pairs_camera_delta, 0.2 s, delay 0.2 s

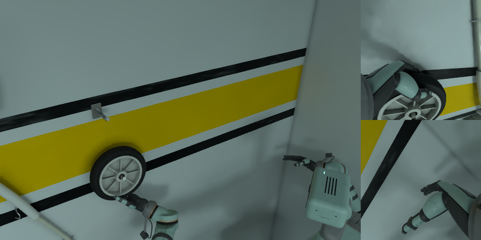R 521 194 1474, -99 -1 -17, -17 -23 96, 81, tips 13 -10 103, 18 89 104, 3 90 105. L -226 261 1086, -75 -43 -50, 43 25 -87, 36, tips 13 -20 104, 18 -69 105, 4 -69 105. Camera 2251, 0 -88 -47

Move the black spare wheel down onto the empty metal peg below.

R: position x=+1 y=+0 z=+0 rotation rx=+0.0 ry=-0.1 rz=+0.1 | L: position x=-2 y=+2 z=+5 rotation rx=+1.2 ry=-0.3 rz=+0.5 grip=-15 thumb thumb_x=+4 thumb_y=-41 thumb_z=-21 index index_x=-1 index_y=+26 index_z=-6 middle middle_x=+0 middle_y=+16 middle_z=-4
